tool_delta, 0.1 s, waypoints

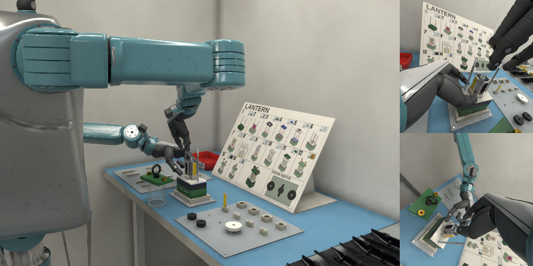R -48 284 1139, 22 97 13, -53 0 85, 11, tips 15 28 124, 15 66 126, 6 43 74. L -40 373 1177, 45 53 -72, -86 3 -52, 20, tips 15 -22 124, 16 -71 125, 6 -43 74. Base. Camera 455, 0 21 98, 100 -1 0

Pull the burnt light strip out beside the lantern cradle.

R504498522500500501501t500499500i500500500m500500500 L501500501499501499501t500500501i500500500m500499500 B500500500
